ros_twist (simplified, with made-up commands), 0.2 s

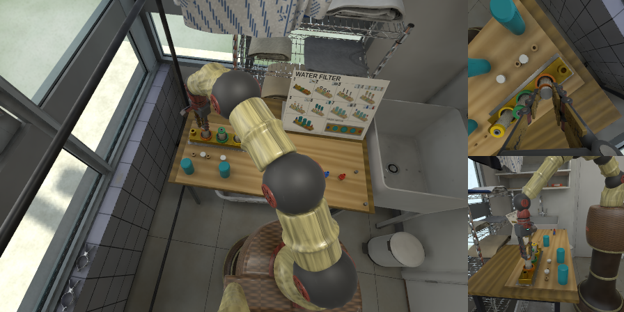R 658 376 143, 0 0 -100, 71 71 1, 27. Base. Camera 40 199 1070, 44 2 -90, 5 -100 0

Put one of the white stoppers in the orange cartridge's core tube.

twist: {linear: {x: 0.006, y: 0.002, z: 0.019}, angular: {x: 0.01, y: 0.01, z: 0.00}}
gripper: {position: 0.038}
cmd_vel: {linear: {x: 0.000, y: 0.000}, angular: {z: 0.00}}
